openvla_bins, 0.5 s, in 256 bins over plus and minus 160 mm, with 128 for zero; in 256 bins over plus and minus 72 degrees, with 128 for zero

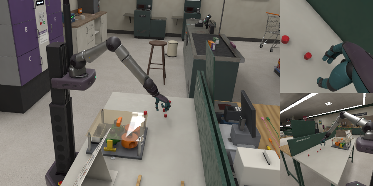R 158 118 1915, -4 91 40, 99 -1 12, 44, tips 15 17 125, 24 75 125, 6 76 125, -10 40 66, -22 39 59. Base. Camera 964, 4 -91 -40

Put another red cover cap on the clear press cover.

148 142 163 128 122 126 116 128 128 128 128 128 128 128 128 128 128 128 128 128 128 128 128 128 128
